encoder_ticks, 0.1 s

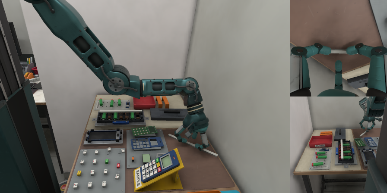R joints 4 30 62 -34 -74 -108, 584 -85 10, 7 6 -100, -34 94 4, 40, tips 0 -29 138, 26 15 137, -22 13 137. Torso joints 742. Base. Camera 280 -575 496, 17 87 -46, 99 -16 5
2095,2391,2754,1663,1209,824,40,0,-29,138,26,15,137,-22,13,137,742,0,0,2048

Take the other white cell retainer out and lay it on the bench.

2096,2393,2761,1665,1202,818,34,0,-26,136,22,13,137,-21,13,137,742,0,0,2048
